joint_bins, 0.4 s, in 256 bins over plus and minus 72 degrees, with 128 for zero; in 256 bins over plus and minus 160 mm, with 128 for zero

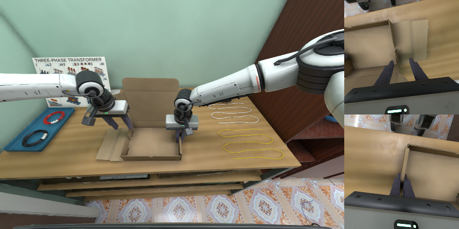R joints 103 10 -126 91 -75 55 -108, 447 -35 23, 1 3 -100, -1 100 3, 9. L joints 105 49 -115 109 -94 69 -119, 476 232 94, 17 0 -99, -1 100 0, 56. Torso joints 401. Base. Head 0 47. Camera 149 0 530, 68 0 -73, 0 -100 0

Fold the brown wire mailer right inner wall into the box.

127 137 129 133 126 120 124 14 133 152 125 123 140 133 103 112 128 128 128 128 128 128
